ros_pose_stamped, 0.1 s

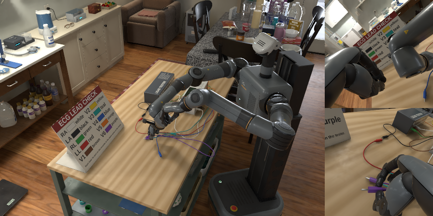R 673 -45 50, 32 4 -95, -23 -97 -12, 0, tips 16 34 107, 25 54 109, 6 45 64, -14 42 57. L 614 139 294, 17 -10 -98, -83 52 -20, 0, tips 15 -42 122, 24 -52 125, 6 -51 125, -13 -51 121. Base. Camera 889 1203 1129, -19 -80 -57, -97 23 0
right_pose: {position: {x: 0.6725, y: -0.0455, z: 0.0499}, orientation: {x: -0.979, y: 0.122, z: -0.161, w: 0.039}}
right_gripper: {position: 0.0000}
right_thumb: {thumb_x: 0.0158, thumb_y: 0.0336, thumb_z: 0.1072}
right_index: {index_x: 0.0246, index_y: 0.0541, index_z: 0.1087}
right_middle: {middle_x: 0.0056, middle_y: 0.0448, middle_z: 0.0636}
right_ring: {ring_x: -0.0135, ring_y: 0.0424, ring_z: 0.0565}
left_pose: {position: {x: 0.6138, y: 0.1395, z: 0.2944}, orientation: {x: -0.484, y: 0.869, z: -0.086, w: 0.050}}
left_gripper: {position: 0.0000}
left_thumb: {thumb_x: 0.0155, thumb_y: -0.0415, thumb_z: 0.1223}
left_index: {index_x: 0.0239, index_y: -0.0518, index_z: 0.1250}
left_middle: {middle_x: 0.0056, middle_y: -0.0514, middle_z: 0.1246}
left_ring: {ring_x: -0.0129, ring_y: -0.0512, ring_z: 0.1212}
base: {forward: 0.0000, left: 0.0000, turn_left: 0.000}

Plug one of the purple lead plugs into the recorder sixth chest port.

right_pose: {position: {x: 0.6648, y: -0.0699, z: 0.0977}, orientation: {x: -0.977, y: 0.132, z: -0.158, w: 0.051}}
right_thumb: {thumb_x: 0.0189, thumb_y: 0.0456, thumb_z: 0.1012}
right_index: {index_x: 0.0236, index_y: 0.0431, index_z: 0.1017}
right_middle: {middle_x: 0.0056, middle_y: 0.0449, middle_z: 0.0642}
right_ring: {ring_x: -0.0133, ring_y: 0.0417, ring_z: 0.0569}
left_pose: {position: {x: 0.6136, y: 0.1394, z: 0.2945}, orientation: {x: -0.484, y: 0.869, z: -0.085, w: 0.050}}
left_thumb: {thumb_x: 0.0161, thumb_y: -0.0423, thumb_z: 0.1216}
left_index: {index_x: 0.0238, index_y: -0.0503, index_z: 0.1246}
left_middle: {middle_x: 0.0056, middle_y: -0.0497, middle_z: 0.1238}
left_ring: {ring_x: -0.0126, ring_y: -0.0510, ring_z: 0.1212}
